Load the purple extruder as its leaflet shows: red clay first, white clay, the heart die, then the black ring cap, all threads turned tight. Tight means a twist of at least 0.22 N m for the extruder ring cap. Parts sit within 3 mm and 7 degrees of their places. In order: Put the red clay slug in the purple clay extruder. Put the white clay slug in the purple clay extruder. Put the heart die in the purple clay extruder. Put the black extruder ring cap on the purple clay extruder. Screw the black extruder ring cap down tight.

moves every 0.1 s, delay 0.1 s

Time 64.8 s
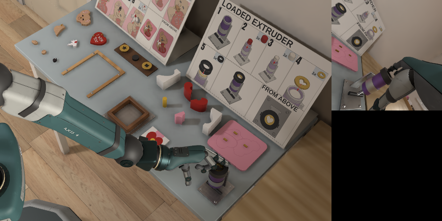C553 R529754392553584485584451521072t515488623i517605624m506543574e414663391

R498506489500502503500i500495501
R495506484500503503500
R489506484500503503500i499495502
R484505488i499494502
R481505493
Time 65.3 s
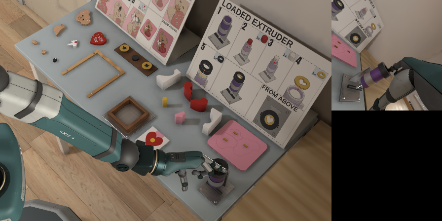C553 R525755387552584483585451518073t515488623i516608623m506543574e411661390

R481504499i500491503
R483503506500499502500
R487503511500498502500i500490503
R493504514500497502500i501489504
R499504516500497502500
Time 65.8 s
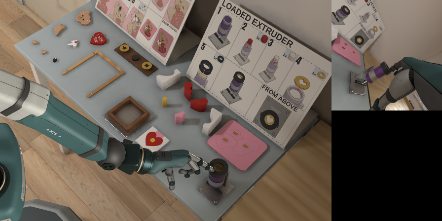C553 R518755390552584484585451519073t515488623i514608623m506543574e407660390

R505504517500497502500i503489504
R511504515500497502500
R516505511500498502500i504491503
R519506506i505493503
R519506500
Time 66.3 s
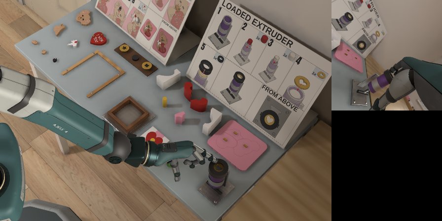C553 R523754396553584486584451523071t515488623i513603624m506543574e409661392

R517506494500501503500i505494502
R513506488500502503500
R508506485500503502500i504494502
R502506483500503502500i503494502
R496506482500503503500i501494502
